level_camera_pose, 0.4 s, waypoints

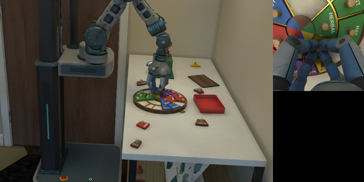R 146 741 1721, -5 100 -4, -40 2 92, 7, tips 0 -13 156, 14 0 156, 0 13 157, -12 0 157. Base. Camera 783, 2 40 92, 100 -6 0
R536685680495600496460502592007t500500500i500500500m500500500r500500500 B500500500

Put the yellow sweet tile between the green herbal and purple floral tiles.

R536686680495600497459501591000t500511494i484500491m500483490r516500490
